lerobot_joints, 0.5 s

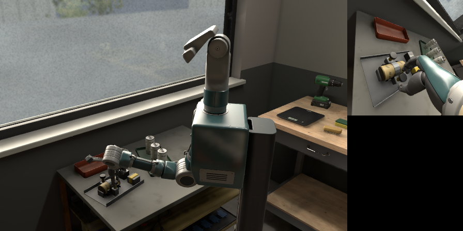R joints 13 13 -9 97 -23 -104 79, 500 -292 898, 1 -1 -100, 18 -98 1, 38, tips 15 20 124, 24 74 125, 7 73 125, -10 41 66, -21 39 60. Torso joints 833. Base. Camera 31 973 1800, 14 -91 -39, -99 -16 1
{"j1.pos": 13.3, "j2.pos": 13.4, "j3.pos": -8.9, "j4.pos": 96.7, "j5.pos": -23.2, "j6.pos": -103.6, "j7.pos": 79.5, "grip.pos": 40, "thumb_x.pos": 14.7, "thumb_y.pos": 20.2, "thumb_z.pos": 124.4, "index_x.pos": 23.8, "index_y.pos": 73.6, "index_z.pos": 125.4, "middle_x.pos": 6.8, "middle_y.pos": 72.9, "middle_z.pos": 125.1, "ring_x.pos": -9.8, "ring_y.pos": 40.5, "ring_z.pos": 66.0, "little_x.pos": -20.9, "little_y.pos": 38.7, "little_z.pos": 59.9, "t1.pos": 833.3, "forward.pos": 0.0, "left.pos": 0.0, "turn_left.pos": 0.0}

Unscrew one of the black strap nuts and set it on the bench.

{"j1.pos": 11.6, "j2.pos": 16.2, "j3.pos": -10.5, "j4.pos": 98.9, "j5.pos": -19.7, "j6.pos": -100.5, "j7.pos": 75.5, "grip.pos": 13, "thumb_x.pos": 14.8, "thumb_y.pos": 33.5, "thumb_z.pos": 124.4, "index_x.pos": 23.8, "index_y.pos": 59.6, "index_z.pos": 125.4, "middle_x.pos": 6.8, "middle_y.pos": 59.4, "middle_z.pos": 125.1, "ring_x.pos": -9.8, "ring_y.pos": 40.5, "ring_z.pos": 65.5, "little_x.pos": -20.6, "little_y.pos": 38.6, "little_z.pos": 59.9, "t1.pos": 833.1, "forward.pos": -0.1, "left.pos": 0.1, "turn_left.pos": 0.0}
